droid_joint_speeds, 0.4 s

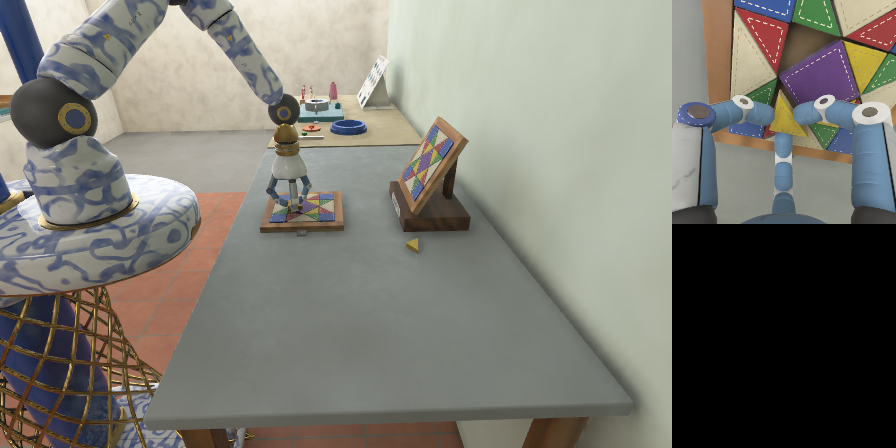R joints -62 47 -28 111 41 32 20, 395 270 36, 0 0 -100, 97 -26 0, 21, tips 0 -18 132, 16 9 132, -16 9 132. Torso joints 581. Base. Camera 505 -609 470, 1 87 -49, 100 -1 -1

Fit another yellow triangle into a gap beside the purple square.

[-0.02, 0.01, 0.01, 0.00, 0.00, -0.01, 0.00, 0.96, 0.000, 0.000, 0.000, 0.000, 0.000, 0.000, 0.000, 0.000, 0.000, 0.000, 0.000, 0.000, 0.000]
